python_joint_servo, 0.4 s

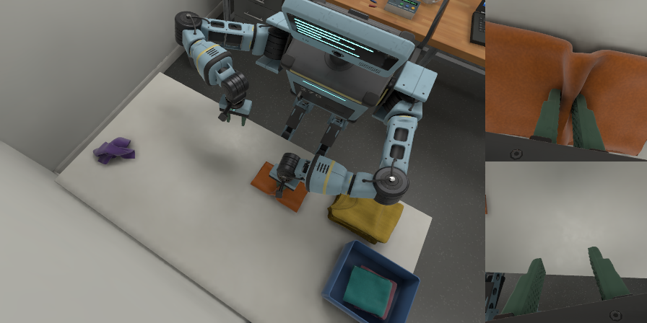R joints 140 62 -101 134 -78 88 -124, 368 -248 965, 1 1 -100, 26 -97 0, 50. L joints 118 17 -104 100 88 -76 81, 456 27 818, -1 0 -100, -4 -100 0, 15. Torso joints 382. Base. Camera 868 85 1898, -35 -21 -91, -53 85 1
right.servo_j([2.436, 1.077, -1.757, 2.344, -1.359, 1.542, -2.157])
right.gripper.move(0.050)
left.servo_j([2.067, 0.289, -1.823, 1.741, 1.531, -1.324, 1.415])
left.gripper.move(0.015)
torso.move(0.382)
base.move(0.000, 0.000, 0.000)

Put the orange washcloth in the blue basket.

right.servo_j([2.436, 1.077, -1.757, 2.342, -1.358, 1.542, -2.158])
left.servo_j([2.062, 0.289, -1.829, 1.739, 1.524, -1.321, 1.416])
left.gripper.move(0.009)
